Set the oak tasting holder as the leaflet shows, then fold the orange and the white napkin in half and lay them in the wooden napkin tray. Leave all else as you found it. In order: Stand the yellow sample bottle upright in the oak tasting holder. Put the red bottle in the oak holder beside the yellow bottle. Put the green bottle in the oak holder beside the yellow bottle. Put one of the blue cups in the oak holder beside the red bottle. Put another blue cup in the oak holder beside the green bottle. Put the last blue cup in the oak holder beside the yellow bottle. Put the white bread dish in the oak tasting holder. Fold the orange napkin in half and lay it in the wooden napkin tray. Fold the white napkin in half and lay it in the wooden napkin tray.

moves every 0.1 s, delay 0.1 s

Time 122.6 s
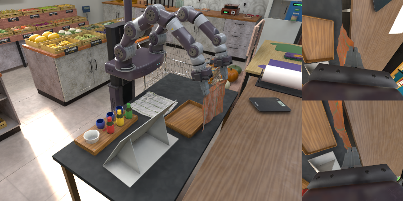C532 R577631479534592478569460440002e508542524 L617630523527592471570460441002e557551587

hold
hold
hold
hold
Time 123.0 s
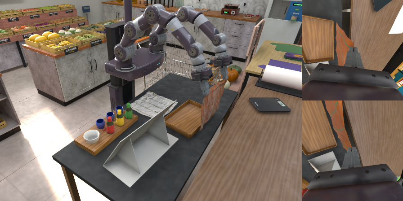C532 R577631479534592478569460440002e508542524 L617630523527592471570460441002e557551587

hold
hold
hold
hold
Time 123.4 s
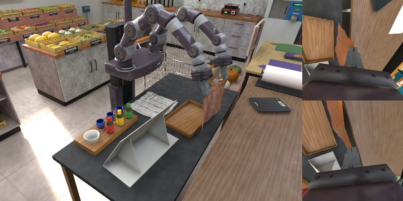C532 R577631479534592478569460440002e508542524 L617630523527592471571460441002e557551587

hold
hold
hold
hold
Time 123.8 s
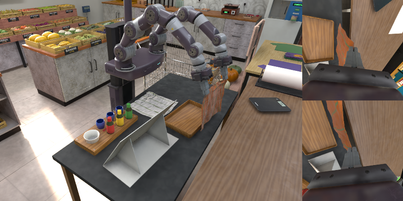C532 R577631479534592478569460440002e508542524 L617630523527592471571460441002e557551587

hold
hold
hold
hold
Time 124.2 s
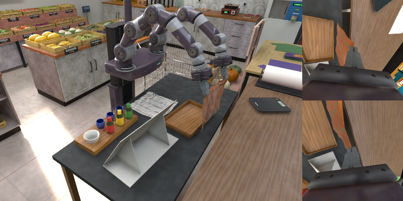C532 R577631479534592478569460440002e508542524 L617630523527592471571460441002e557551587

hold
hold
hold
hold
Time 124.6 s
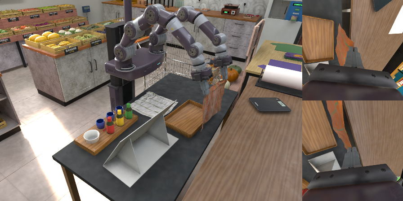C532 R577631479534592478569460440002e508542524 L617630523527592471571460441002e557551587

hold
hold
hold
R498507500501501502500 L499507500502500502500
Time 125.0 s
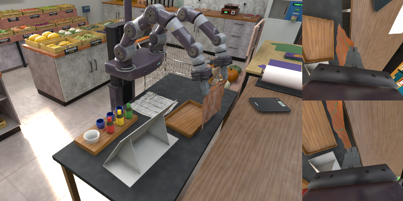C532 R577631479534592478569460440002e508542524 L617630523527592471571460441002e557551587

R495514500503501505500 L496515500504500504500
R486518506505500508500 L488518506506500506500
R477516514506500509500 L478516514507501507500
R468511524506500508500 L468511524507501507500
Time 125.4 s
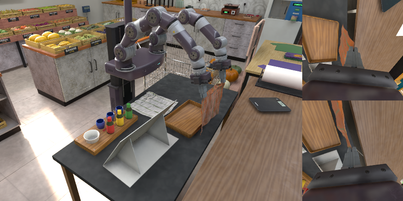C532 R574637480525595483572470438002e510544523 L614637524521595477573469439002e559554585

R464508530506500508500 L464507530507500507500
R465513530506500509500 L464512531509500508500
R468522528507500511500 L467521528510500508500
R471527525507500511500 L471527525510500508500
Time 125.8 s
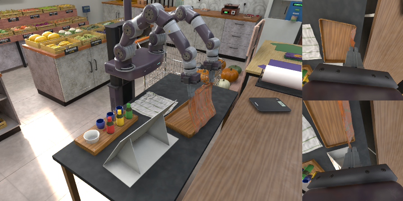C532 R559643492514599491575484436002e507541525 L599642536511599488575484436002e555550588

R472529525507500510500 L472528525509500508500
R471527526505500507500 L470527526506500506500
R469525527502500504500 L468525527503500503500
R469526526 L468525527
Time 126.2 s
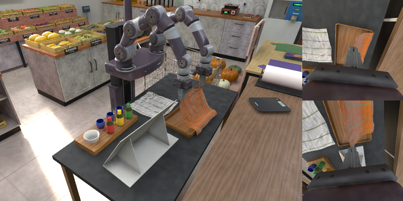C532 R547656503501600500576499435002e509543526 L587655547501600499576498435002e553551587

R472528524 L472527525501500501500
R482534516 L482534516
R492537507e519522491 L492538507
R499532500e518522490 L500532501
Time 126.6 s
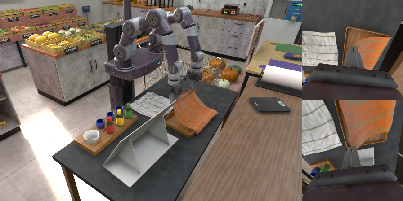C532 R537669511500600500576500435002e511547526 L577668555500600500576500435002e552553587

R502521498e512517493 L502521499
R501510499e505509496 L501510499
Re502504498
hold
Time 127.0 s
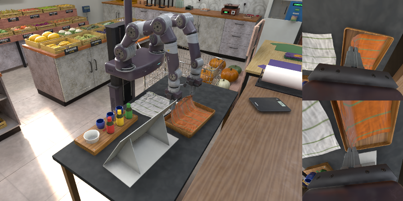C532 R538678510500600500576500435002e516554523 L578677554500600500576500435002e555560583

hold
hold
hold
R500499500
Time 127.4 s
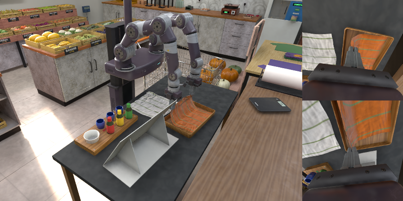C532 R538677510500600500576500435002e516555523 L578677555500600500576500435002e555560583

R500499500 L500499500
hold
hold
hold
R508503496 L507503497
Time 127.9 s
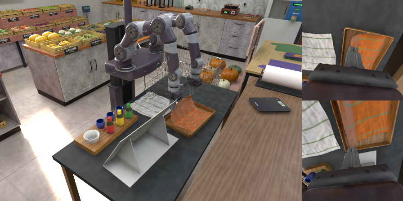C532 R538677510501600500576500435002e516555523 L578677554500600500576500435002e555560583

R517507490 L517507491
R527511485 L527511485
R533514481 L532514482
R534517480500499500500 L533517481500499499500
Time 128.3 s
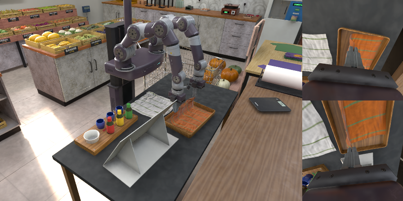C532 R545680506500600500576500435002e520560521 L585679550500600500576500435002e559566581

R532519480 L531520481
R530522479 L528523481499499499500
R527525480500499499500 L525526482
R522527483 L521527484
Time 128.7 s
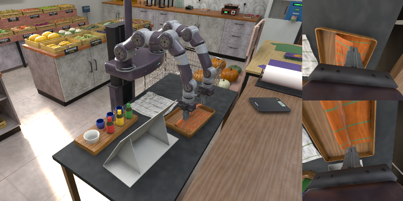C532 R560689497499600501576501435002e527573516 L598688542500600501577501436002e566581577

R516526487499499499500 L516526488499499499500
R511522491 L511522492
R507517495 L507517495
R503509498 L502510498
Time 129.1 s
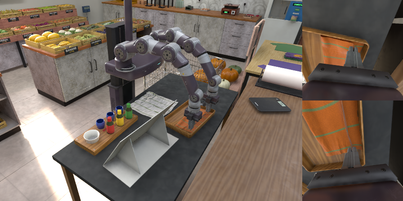C532 R568701490500600501577501436002e530588513 L606700536500600500577500437002e570597575

R500502500 L500503500
hold
hold
hold
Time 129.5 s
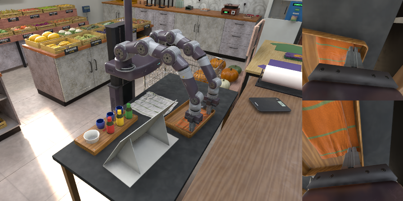C532 R568703490500600500577500436002e530591513 L607702535500600500577499437002e570601574

hold
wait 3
R499498501500500500514 L499498501500500500514
R499497501 L499497501
R499496501 L499496501
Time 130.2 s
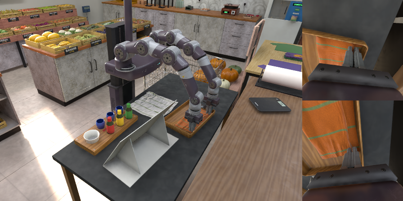C532 R568703490500600500577500436016e530591513 L607702535500600500577500437016e570601574

R499494501 L499494501
R499487501 L499488501
R498477502 L498480502
R492465505 L492471506
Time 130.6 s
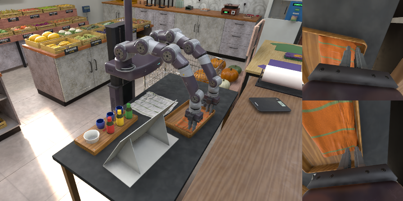C532 R568699490500600500577500436016e530589513 L607698535500600500577499437016e570598575

R484460510500499500507 L483467511500499500500
R470470519500498500500 L471475519
R458486527500497501500 L461487526501498500510
R452495530500497501500 L456494529501497501500
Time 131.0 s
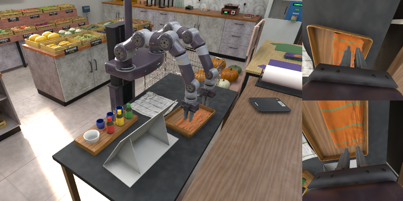C532 R559686496501600500578499438023e526572516 L598688541501600499578499438016e566582577

R451498530501497501510 L456495529501497501500
R451499531501497501500 L456495529
R451499531500497501507 L455496529500498501509
R453499530500497500500 L456496530500497501500
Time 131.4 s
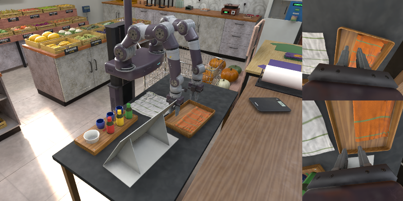C532 R539685509500600500581500442040e520562520 L579686553501600500580499441035e558569580

R456499528500497500500 L456495529501497500505
R465499521500498501500 L458496528501498500500
R476499515e488499507 L462497525500498501500e487487500
R488500508 L471497520e490491500
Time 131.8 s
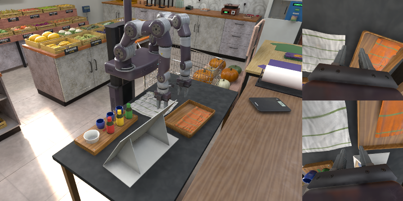C532 R522685519500600500583500444040e515558523 L561684565501600500583499444040e550561583

L480498514501499501500
L490499507
L497499502
R499499501500499500500 L499499501500500500500
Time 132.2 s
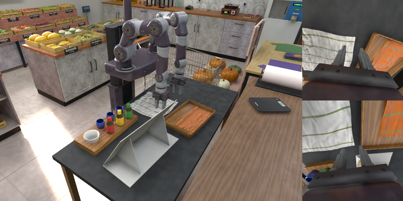C532 R520685520500600500583500444040e513558525 L554684570500600500583500445040e547559583

R499499501
R499499501500500500500
R499500501500500500503 L499501501500500500503
R499506501 L499507500
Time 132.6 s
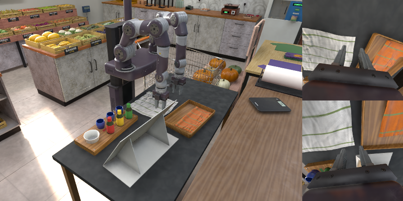C532 R520685520500600500583500445040e513558525 L554684570500600500583500445040e546558583

R499515501500501500500 L499515500500501500500
R498525501500502500500 L500526500500502500500
R497533502500502500500 L500534501500502500500
R497534502 L499534501
